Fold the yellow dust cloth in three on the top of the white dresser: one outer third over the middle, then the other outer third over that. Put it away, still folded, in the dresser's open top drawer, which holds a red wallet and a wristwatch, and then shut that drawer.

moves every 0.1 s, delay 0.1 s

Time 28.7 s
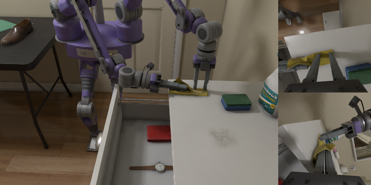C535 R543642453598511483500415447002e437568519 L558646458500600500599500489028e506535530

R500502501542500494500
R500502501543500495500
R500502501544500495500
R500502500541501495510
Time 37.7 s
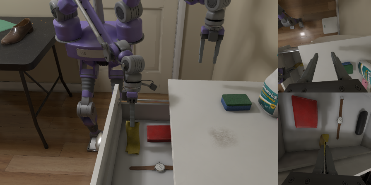C535 R488675433498593463495463407003e436562521 L565622471500600500599500489045e501525544

R501536524498500500500
R501536520
R501531515499500500500
R500524510
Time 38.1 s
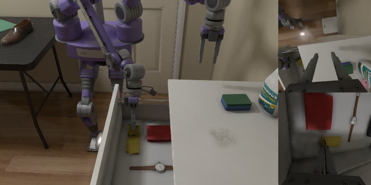C535 R489690442498592460495460408003e440568521 L565622471500600500599500489045e501525544

R500513505499501500500
R500504502
hold
hold
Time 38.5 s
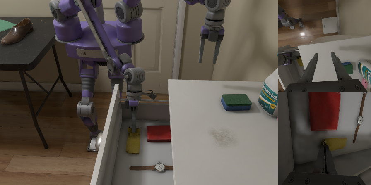C535 R489693444498591459495459409003e441570521 L565622471500600500599500489045e501525544

R500500500500500500523
hold
hold
hold
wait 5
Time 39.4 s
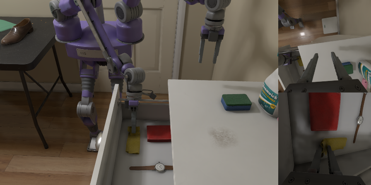C535 R489693444498591459495459409026e441570521 L565622471500600500599500489045e501525544

hold
R500498500
R500486504501500500500
R500472507502500500495
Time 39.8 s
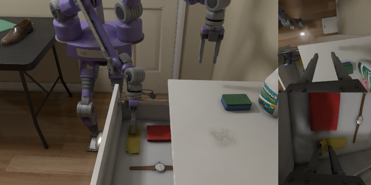C535 R489691444498592460495460409026e440567521 L565622471500600500599500489045e501525544

R499457504503500500500
R498448498503500500491
R497443495503500500500
R497442493504500500495
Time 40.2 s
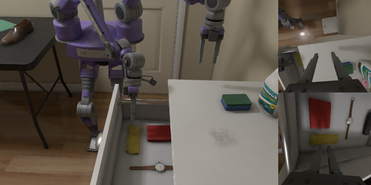C535 R488670444498593464494464407017e434553526 L565622471500600500599500489045e501525544

R495442492504500500500
R491444491503499499497
R478455487504498492500
R465468483506498485500
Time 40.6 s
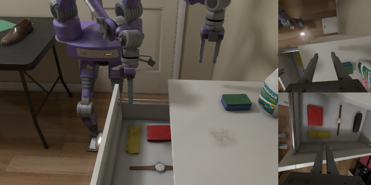C535 R483647440503595470494470405008e425542531 L565622471500600500599500489045e501525544

R455483480507497480500
R452495480508496477491 L499500499
R452503479508496475500
R457510477508496474500 L500500500
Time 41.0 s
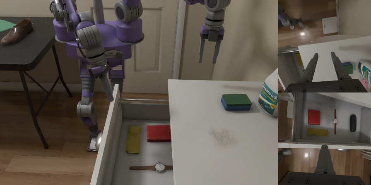C535 R463643432535592482492484402000e410538528 L565622471500600500599500489045e501525544

R473524477508496475500
R491536478508496476500
R504537483507497480500
R508529488505498484500
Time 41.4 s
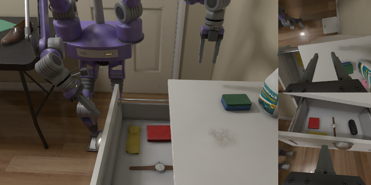C535 R457655423565576494493497400000e403556513 L565622471500600500599500489045e501525544

R506516495503499491500
hold
hold
hold
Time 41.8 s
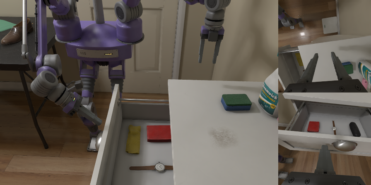C535 R458659421571571496494500400000e402562509 L565622471500600500599500489045e500525544

hold
hold
R508500499
R517500499
R523500499
